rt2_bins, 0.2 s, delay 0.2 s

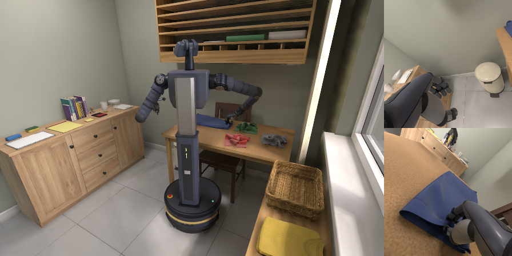R 451 -298 57, 5 15 -99, 26 95 16, 0, tips 15 47 121, 20 61 125, 4 61 124, -12 57 121, -28 59 109. L 382 416 183, 8 2 -100, -96 -25 -9, 36, tips 15 -21 124, 21 -72 125, 4 -73 125, -12 -73 121, -28 -75 109. Base. Camera -1400 -304 788, 90 19 -39, 19 -98 -3

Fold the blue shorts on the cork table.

0 128 130 128 136 126 128 255 128 128 128 128 128 128 128 128 128 128 128 128 128 128 128 128 128 128 128 128 128 159 128 128 128 128 128 128 128 128 128 128 128 128 128 128 128 128 128 128
